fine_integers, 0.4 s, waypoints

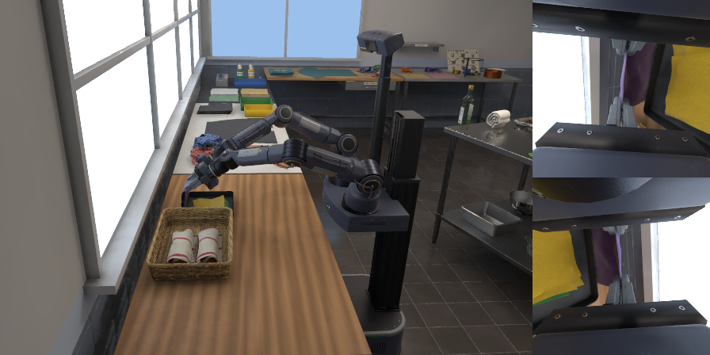R 800 -18 123, 79 22 -57, 58 1 81, 3. L 800 74 122, 81 0 -58, -58 0 -81, 3. Base. Camera 616 1813 905, -8 -92 -39, -100 8 2
80000,-1766,12320,15977,18001,10583,300,80020,7428,12217,-16476,16533,-8487,295,0,0,0

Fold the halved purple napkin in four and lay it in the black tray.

77381,-1709,11327,16111,18125,10451,282,77364,7475,11155,-16630,16683,-8326,237,1,4,0
